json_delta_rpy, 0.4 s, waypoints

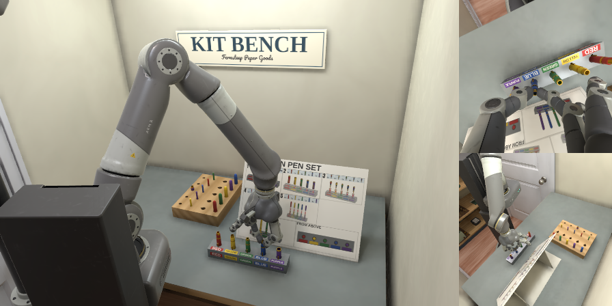R 304 -353 97, 2 5 -100, 66 75 5, 4, tips 0 -15 175, 30 106 171, 0 11 177, -30 95 176. Base. Camera -603 -365 875, 89 10 -45, 8 -100 -6

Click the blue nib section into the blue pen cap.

{"arm": {"position": {"x": 0.1, "y": 0.9, "z": -7.6}, "rotation": {"roll": 0.0, "pitch": 0.0, "yaw": -0.1}, "grip": 0.00, "thumb": {"thumb_x": 0.0, "thumb_y": 17.1, "thumb_z": -7.7}, "index": {"index_x": 0.0, "index_y": 1.7, "index_z": -0.8}, "middle": {"middle_x": 0.0, "middle_y": -26.8, "middle_z": -13.9}, "ring": {"ring_x": 0.0, "ring_y": 0.1, "ring_z": -0.1}}, "base": {"forward": -0.1, "left": 0.0, "turn_left": 0.0}}
